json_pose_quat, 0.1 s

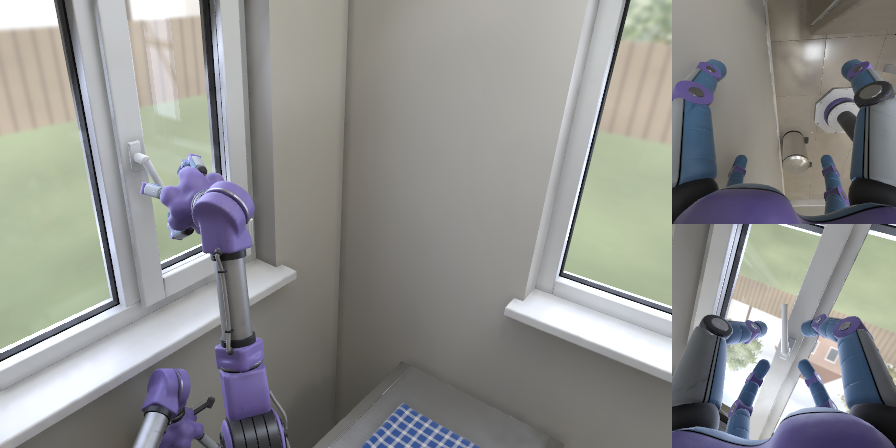R 787 31 1625, 85 47 -24, -37 85 38, 72, tips 0 -46 179, 46 0 179, 0 46 179, -46 0 179. L 714 86 893, 0 0 -100, 0 -100 0, 195, tips 0 110 179, 110 0 179, 0 -110 179, -110 0 179. Camera -276 -225 2080, 89 -7 -44, -6 -100 3
{"right": {"position": [0.787, 0.031, 1.625], "rotation": [0.553, -0.042, 0.787, 0.271], "gripper": 0.072, "thumb": [0.000, -0.046, 0.179], "index": [0.046, 0.000, 0.179], "middle": [0.000, 0.046, 0.179], "ring": [-0.046, 0.000, 0.179]}, "left": {"position": [0.714, 0.086, 0.893], "rotation": [0.000, 1.000, 0.000, 0.000], "gripper": 0.195, "thumb": [0.000, 0.110, 0.179], "index": [0.110, 0.000, 0.179], "middle": [0.000, -0.110, 0.179], "ring": [-0.110, 0.000, 0.179]}}

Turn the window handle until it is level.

{"right": {"position": [0.815, 0.046, 1.616], "rotation": [0.555, -0.047, 0.785, 0.272], "gripper": 0.048, "thumb": [0.000, -0.034, 0.179], "index": [0.033, 0.000, 0.179], "middle": [0.000, 0.033, 0.179], "ring": [-0.033, 0.000, 0.179]}, "left": {"position": [0.714, 0.086, 0.892]}}
